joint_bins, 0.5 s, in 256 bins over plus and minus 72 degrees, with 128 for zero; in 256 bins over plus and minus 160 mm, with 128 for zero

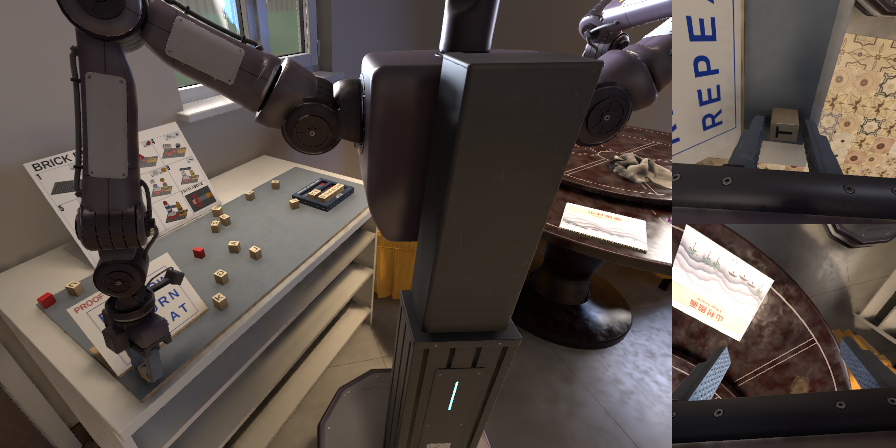R joints -5 130 -3 105 -69 36 112, 398 -466 279, 0 0 -100, 0 100 0, 110. L joints 12 125 -126 117 13 3 -141, -109 536 37, -12 8 -99, -53 -85 0, 38. Torso joints 687. Base. Camera -506 201 582, 84 -2 -53, -3 -100 -1

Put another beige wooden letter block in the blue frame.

128 128 128 128 128 128 128 255 128 128 129 128 127 128 128 0 128 128 128 128
